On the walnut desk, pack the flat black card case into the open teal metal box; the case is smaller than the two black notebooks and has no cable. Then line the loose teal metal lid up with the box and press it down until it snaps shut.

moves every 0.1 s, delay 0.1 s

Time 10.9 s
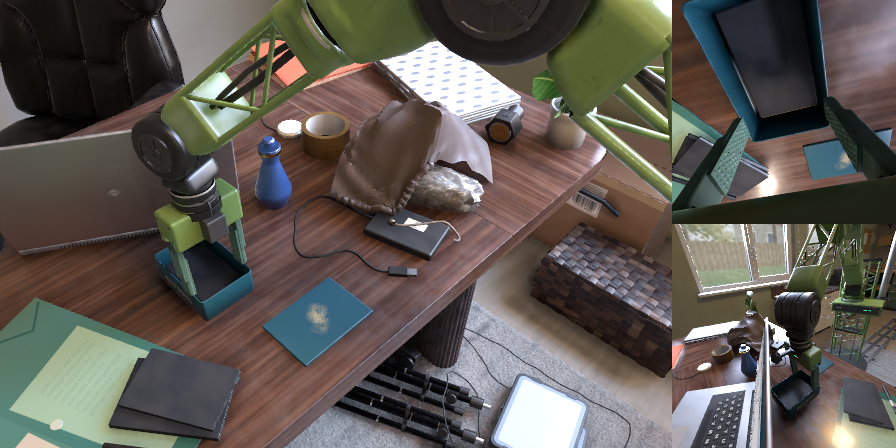C543 R450667400505600494572501569083e531536362

R508485496500503500500
R514486493500508500500
R516489492501514500500
R515493492501517500500
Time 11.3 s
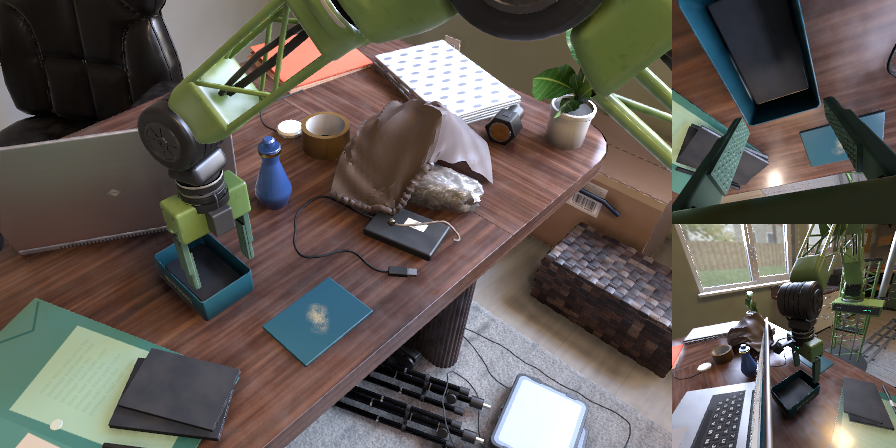C543 R455662398504600494578501563083e534531360

R513497493501519500500
R513499494501519500500
R513499494501519500500
R513498494501519499500
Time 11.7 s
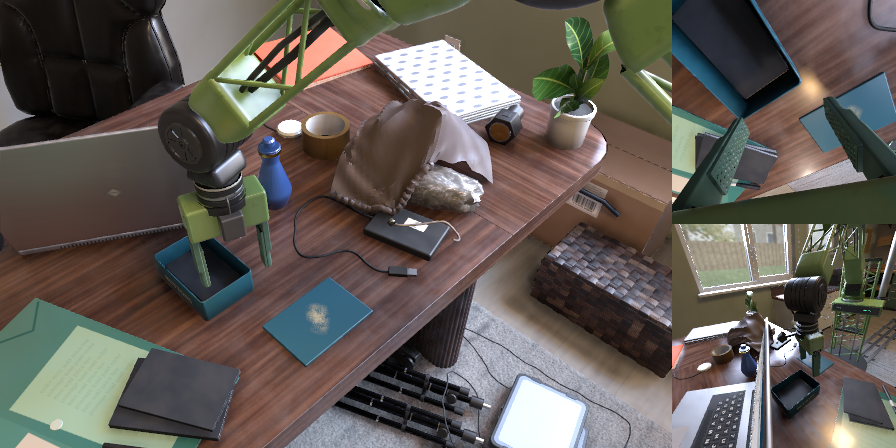C543 R460660395503600494592500539083e538524358

R512499494501520499500
R512500494501520500500
R513499494501519500500
R513500494501519500500
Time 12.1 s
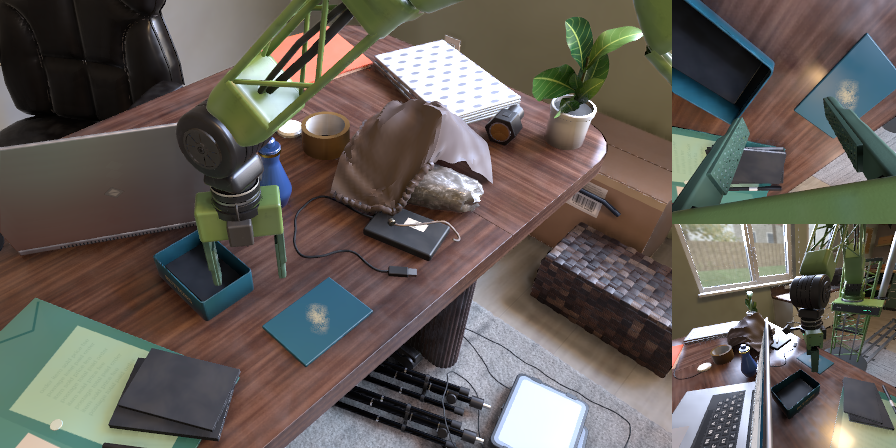C543 R466660392501600495600499510083e541520357

R513501494501519500500
R513501494501519500500
R513501494501519500500
R513501493501519499500
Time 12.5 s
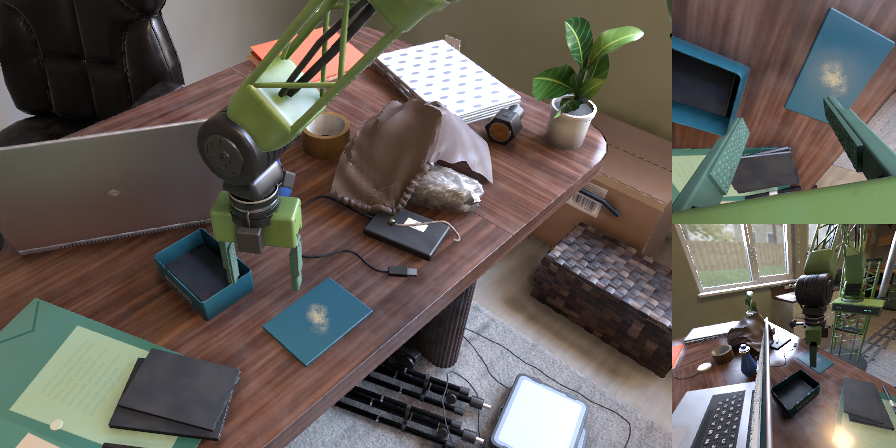C543 R472660390500600497598499481083e544516355

R512501494501519499500
R512502494501519500500
R513503494501519500500
R513503494501519500500
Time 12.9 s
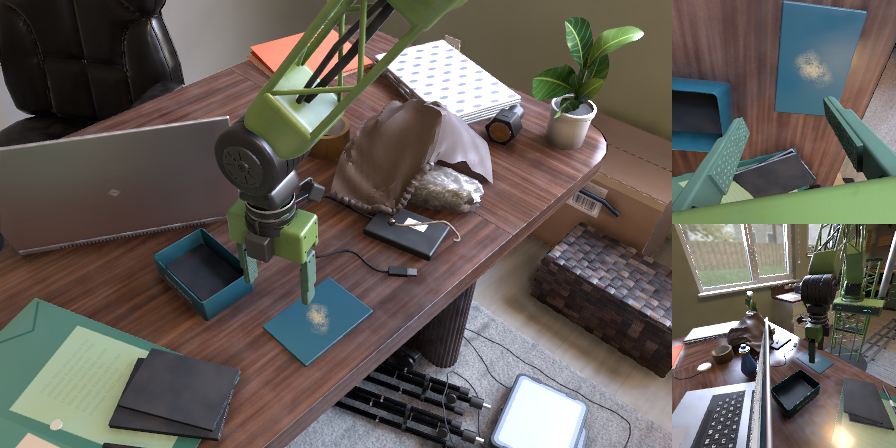C543 R477661387500600498589499454083e546512353

R513504494501519500500
R514506494501519500500
R514507494501515499500
R512507494500508499500
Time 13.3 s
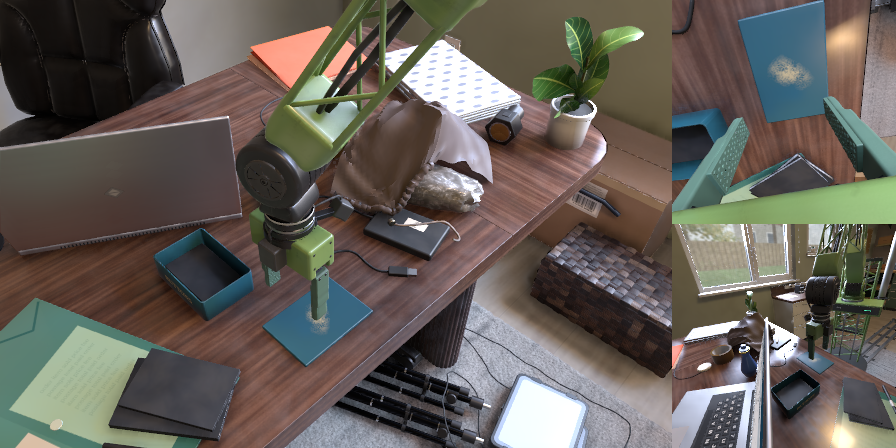C543 R483663384499600500572500431083e548510352

R508506496
hold
hold
hold
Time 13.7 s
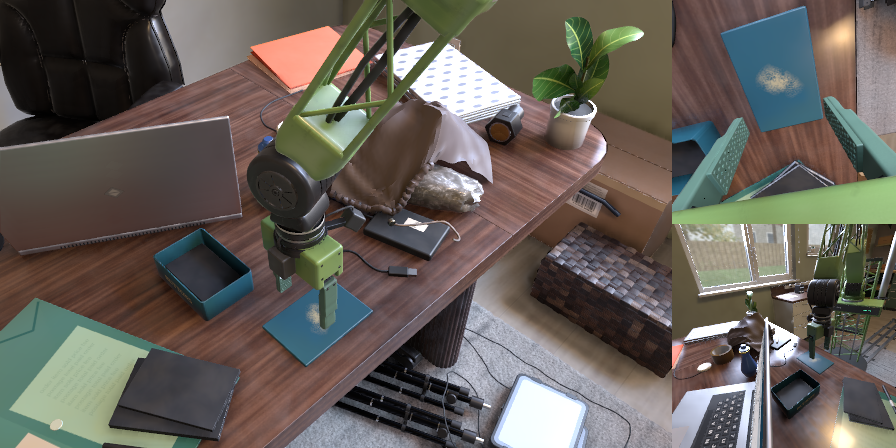C543 R486665383500600500569500428083e548510352

R502505501500500500521
R504511503
R506520506
R507525508
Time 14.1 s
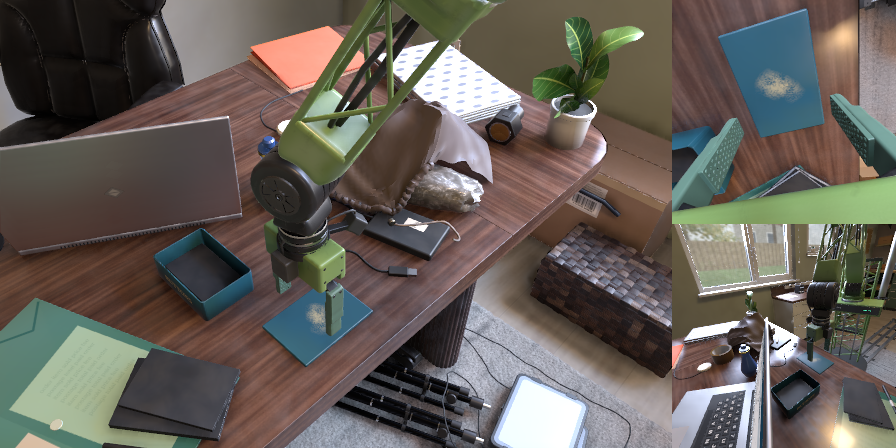C543 R487668384500600500569500428103e547511353

R505523506
R502517502
R501512500
R500508500
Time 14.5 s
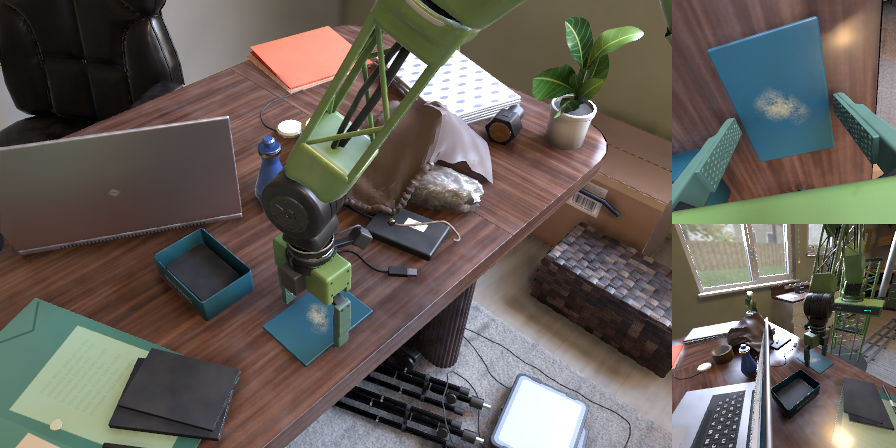C543 R488677386500600500569500428104e544516357

R500503500
hold
hold
R500500500500500500488
hold
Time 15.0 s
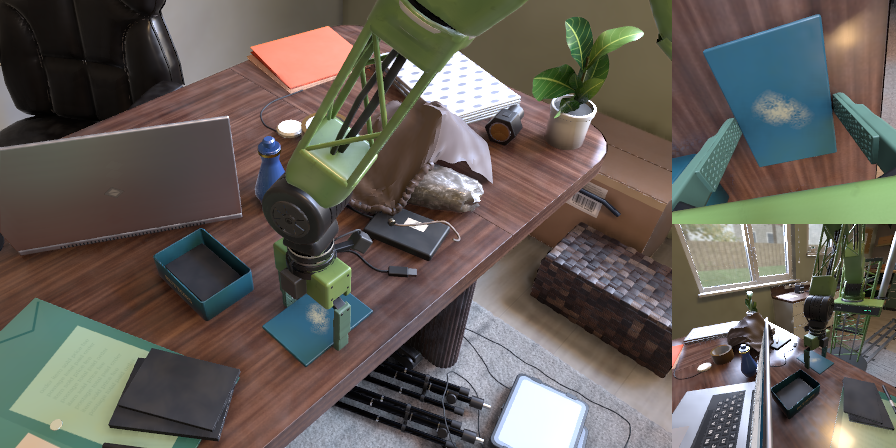C543 R488679386500600500569500428104e543518357

hold
hold
R500499499
R500493499
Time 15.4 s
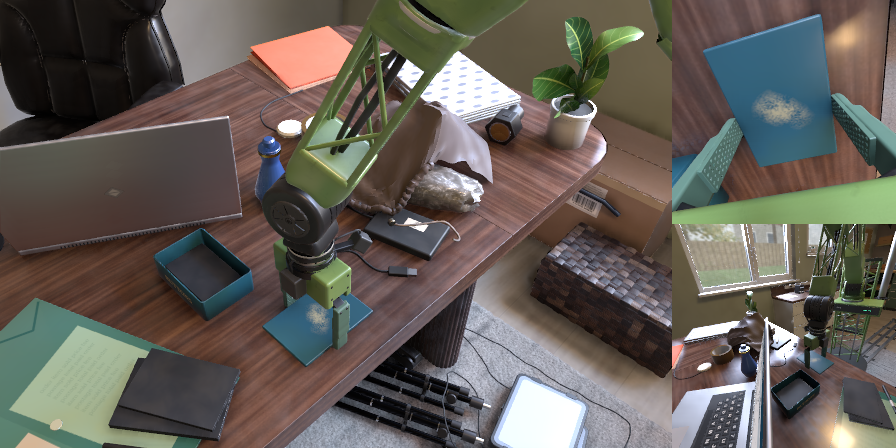C543 R488679386500600500569500428100e543518357

R500485500500499500490
R500474500500496500500
R500468500500493500500
R498470501500488500500
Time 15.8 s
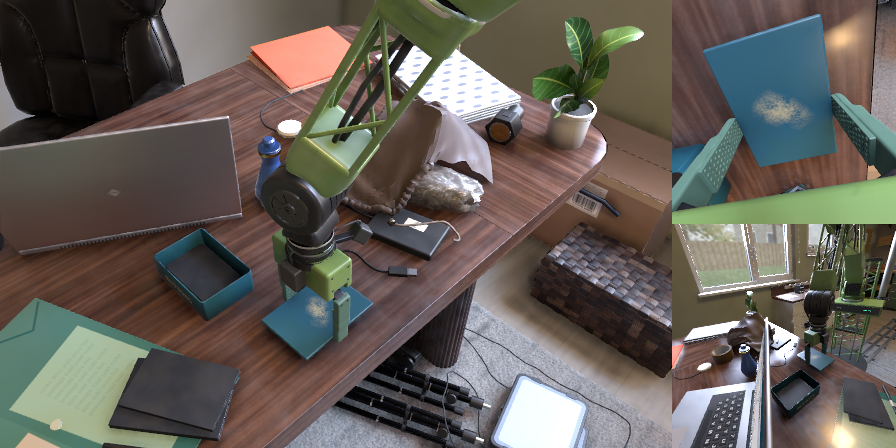C543 R488673386500600500571500430099e546514356

R495477503500483500500
R491483504500481500500
R488485505500482500500
R485489507500482500500
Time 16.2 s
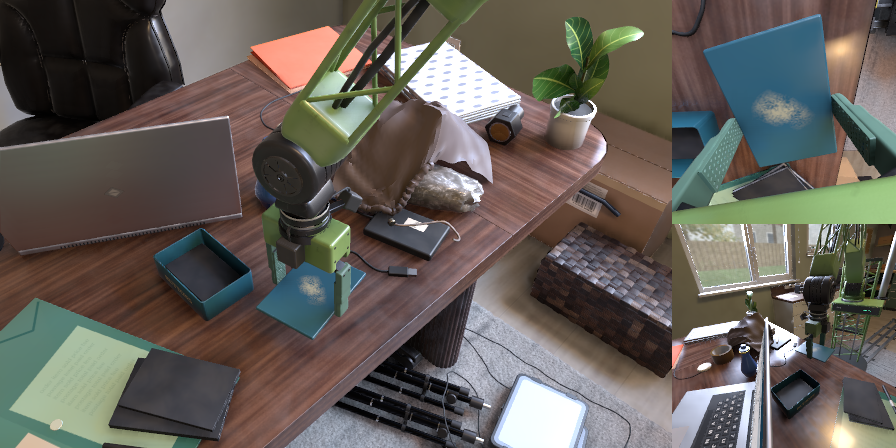C543 R486662387500600500585500448099e550508353

R483493508500481500500
R481497508500481500500
R481499508500482500500
R481501509501482500500
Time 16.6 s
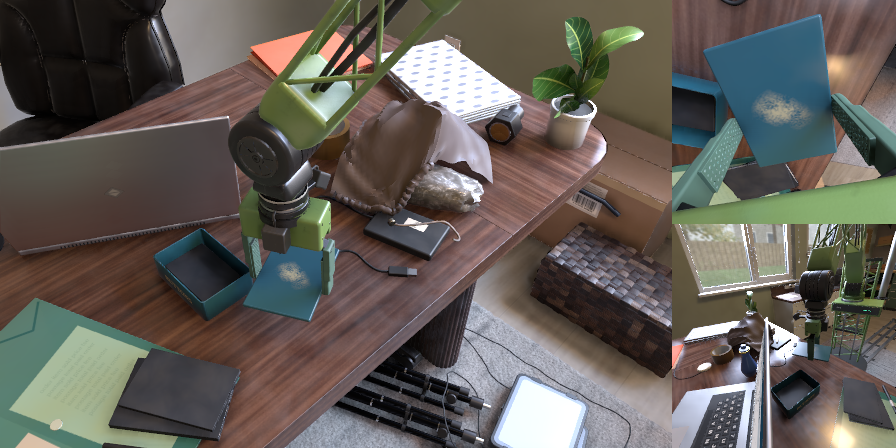C543 R479658390500600500596500473099e549510354

R481501509501482500500
R481501508500481501500
R482501509500481500500
R481501509500482500500
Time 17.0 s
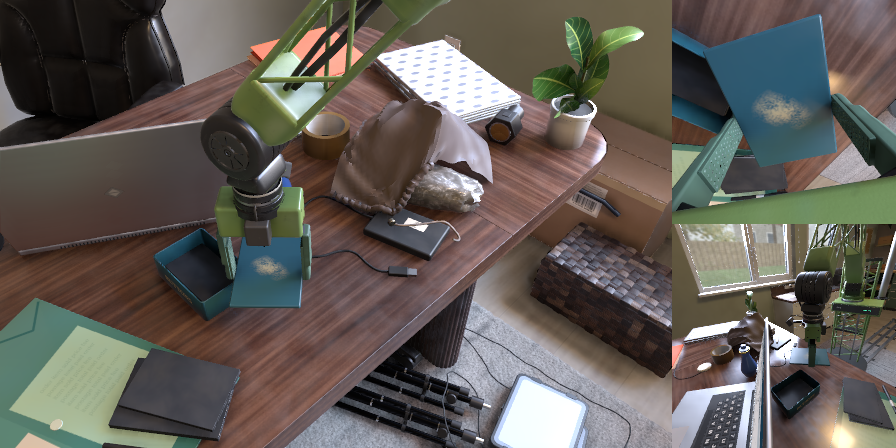C543 R471659393500600500600500501099e545515355

R480501508500482500500
R481501508500481500500
R482502509500481500500
R481502509500482501500
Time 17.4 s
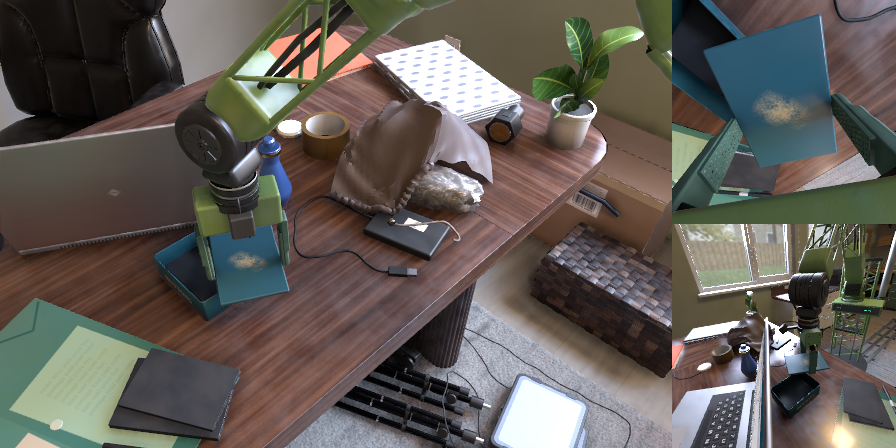C543 R463659397501600500596499529099e541520357

R481501509500482501500
R482502508500482500500
R481503508500482500500
R479505509500484500500
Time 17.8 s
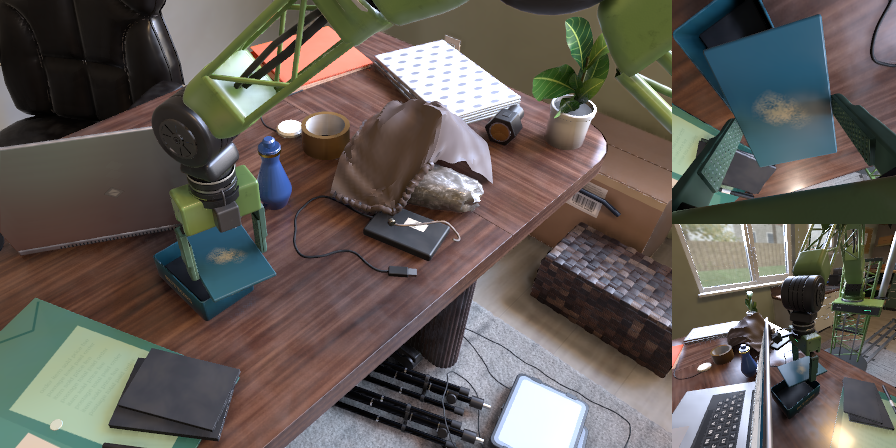C543 R455660401500600500584500554099e537526359

R478507510500487500500
R482508509500492500500
R488506506
R494503503
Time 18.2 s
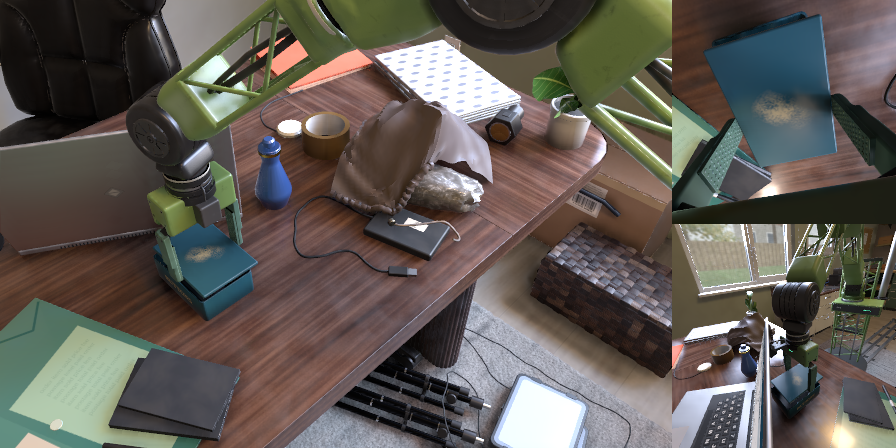C543 R446662405501600500572500569099e532535361

hold
hold
R500504500
R500507500
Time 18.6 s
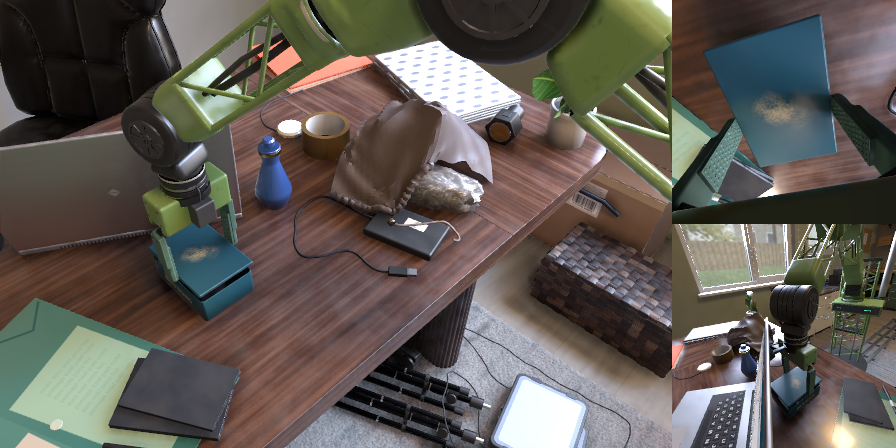C543 R445663406500600500572500569099e531536362

R500508500
R500507500
R500507500
R500508500
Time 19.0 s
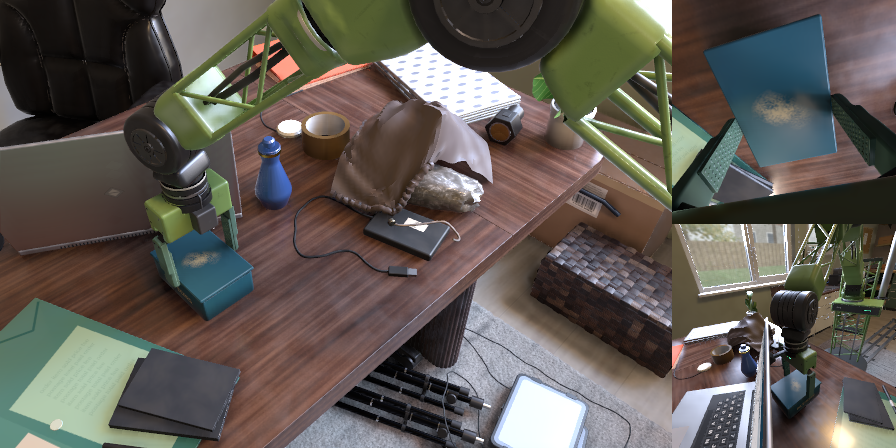C543 R445667406500600500572500569099e530538362

R500510500
R500513500
R500515500
R500517500500500500500
R500518500
